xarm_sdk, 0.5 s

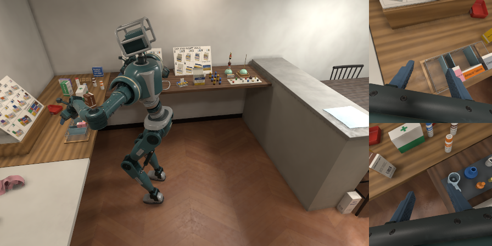R 409 -351 998, 64 10 -76, 14 -99 -1, 65. L 409 349 995, 63 -9 -77, -14 -99 0, 66. Base. Camera -569 1267 1776, 19 -79 -58, -97 -24 1
right.set_servo_cartesian([408.9, -351.1, 997.5, -179.4, -40.4, 7.5])
right.set_gripper_position(505)
left.set_servo_cartesian([408.6, 349.3, 994.9, -179.7, -39.8, -8.5])
left.set_gripper_position(511)
base.move(0.0, 0.0, 0.0)

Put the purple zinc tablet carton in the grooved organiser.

right.set_servo_cartesian([411.1, -351.6, 995.9, -179.2, -40.2, 7.4])
left.set_servo_cartesian([411.1, 348.7, 993.4, -179.7, -39.6, -8.5])
base.move(106.3, -27.5, 5.0)
